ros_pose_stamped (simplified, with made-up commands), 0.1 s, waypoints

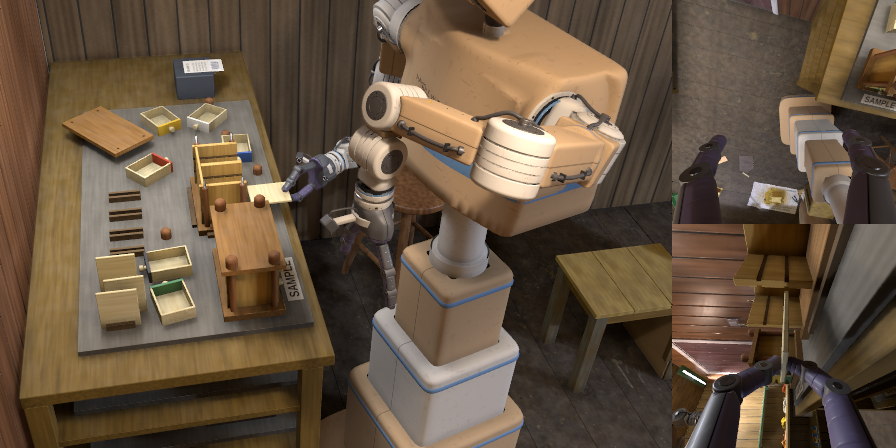R 225 -392 67, 94 35 -1, -1 0 -100, 0, tips 0 -9 145, 0 8 146. L 359 195 322, 0 0 -100, 0 -100 0, 126, tips 0 75 146, 0 -74 147. Base. Camera 918 1053 1205, -40 -69 -61, -88 47 4
right_pose: {position: {x: 0.2251, y: -0.3918, z: 0.0669}, orientation: {x: -0.584, y: 0.405, z: -0.400, w: 0.579}}
right_gripper: {position: 0.0000}
right_thumb: {thumb_x: 0.0000, thumb_y: -0.0086, thumb_z: 0.1454}
right_index: {index_x: 0.0000, index_y: 0.0078, index_z: 0.1459}
left_pose: {position: {x: 0.3594, y: 0.1954, z: 0.3221}, orientation: {x: -1.000, y: 0.000, z: 0.001, w: 0.000}}
left_gripper: {position: 0.1261}
left_thumb: {thumb_x: 0.0000, thumb_y: 0.0746, thumb_z: 0.1460}
left_index: {index_x: 0.0000, index_y: -0.0741, index_z: 0.1465}
base: {forward: 0.0000, left: 0.0000, turn_left: 0.000}

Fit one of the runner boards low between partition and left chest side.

right_pose: {position: {x: 0.2346, y: -0.3930, z: 0.0661}, orientation: {x: -0.584, y: 0.402, z: -0.407, w: 0.576}}
right_gripper: {position: 0.0006}
right_thumb: {thumb_x: 0.0000, thumb_y: 0.0044, thumb_z: 0.1384}
right_index: {index_x: 0.0000, index_y: -0.0132, index_z: 0.1350}
left_pose: {position: {x: 0.3602, y: 0.1960, z: 0.3219}, orientation: {x: -1.000, y: 0.000, z: 0.001, w: 0.000}}
base: {forward: 0.0001, left: 0.0000, turn_left: 0.000}
